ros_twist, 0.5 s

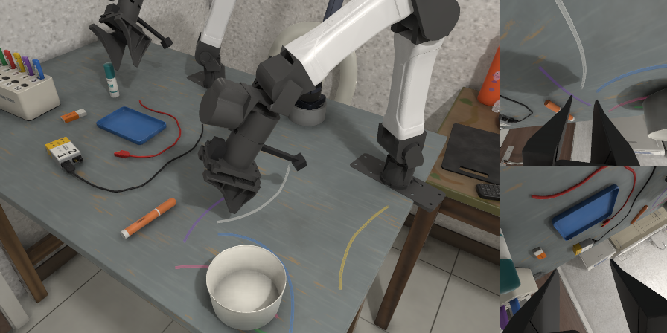R 300 -359 124, 70 42 -58, -24 90 36, 75. L 398 143 51, 42 -24 -87, 52 86 2, 32. Camera 760 543 576, -55 -54 -63, -71 71 1

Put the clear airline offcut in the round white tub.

right_twist: {linear: {x: 0.000, y: 0.000, z: 0.000}, angular: {x: 0.00, y: 0.00, z: 0.00}}
right_gripper: {position: 0.075}
left_twist: {linear: {x: 0.009, y: -0.004, z: -0.020}, angular: {x: 0.00, y: 0.00, z: 0.00}}
left_gripper: {position: 0.032}
